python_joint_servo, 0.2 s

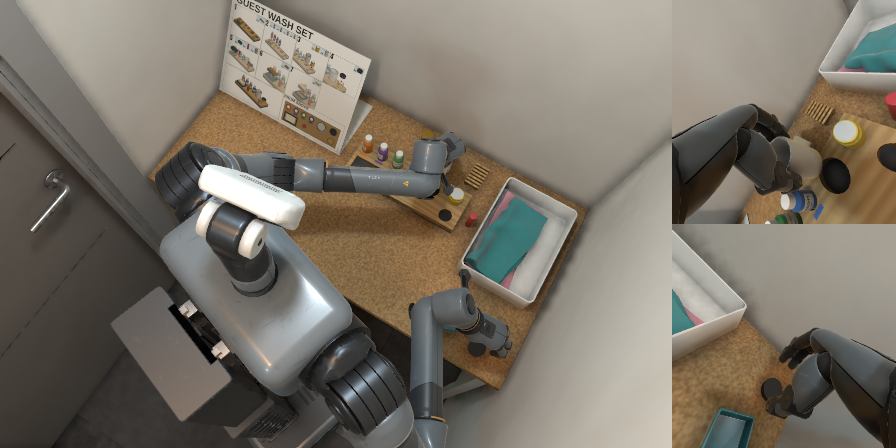R joints -7 41 -40 113 -9 -91 109, 409 -299 80, -1 0 -100, 46 -89 0, 56, tips 16 10 124, 27 83 125, 6 83 125, -16 83 121. L joints 30 12 -43 73 -5 -67 44, 643 83 117, 1 21 -98, -100 5 0, 49, tips 17 -11 123, 26 -76 124, 6 -77 125, -15 -69 121. Torso joints 814. Base. Camera -6 -244 1408, 24 27 -93, 76 -66 0
right.servo_j([-0.116, 0.721, -0.697, 1.971, -0.157, -1.596, 1.899])
right.gripper.move(0.056)
right.move_thumb(0.016, 0.010, 0.124)
right.move_index(0.027, 0.083, 0.125)
right.move_middle(0.006, 0.083, 0.125)
right.move_ring(-0.016, 0.083, 0.121)
left.servo_j([0.528, 0.217, -0.747, 1.272, -0.085, -1.163, 0.776])
left.gripper.move(0.049)
left.move_thumb(0.017, -0.011, 0.123)
left.move_index(0.026, -0.076, 0.124)
left.move_middle(0.006, -0.077, 0.125)
left.move_ring(-0.015, -0.069, 0.121)
torso.move(0.814)
base.move(0.000, 0.000, 0.000)

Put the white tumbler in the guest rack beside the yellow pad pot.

right.servo_j([-0.142, 0.737, -0.685, 1.949, -0.158, -1.547, 1.907])
right.move_thumb(0.017, 0.010, 0.124)
left.servo_j([0.476, 0.218, -0.766, 1.336, -0.107, -1.175, 0.775])
left.gripper.move(0.035)
left.move_thumb(0.018, -0.027, 0.122)
left.move_index(0.025, -0.066, 0.123)
left.move_middle(0.006, -0.069, 0.123)
left.move_ring(-0.015, -0.070, 0.121)
